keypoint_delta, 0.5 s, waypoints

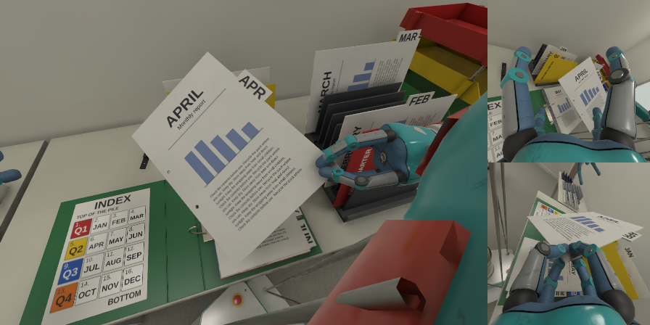R 116 217 162, -96 30 0, 5 16 99, 2, tips 0 -8 121, 7 0 122, 0 8 122, -6 0 122. L -310 140 154, 52 18 84, 9 -98 16, 126, tips 0 73 123, 73 0 123, 0 -73 123, -73 0 123. Base. Head -40 52. Camera 1215, 0 79 62, 100 0 0

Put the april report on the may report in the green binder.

R519672424496446575504460559t500520485i462502454m500465465r538502456 L500500500
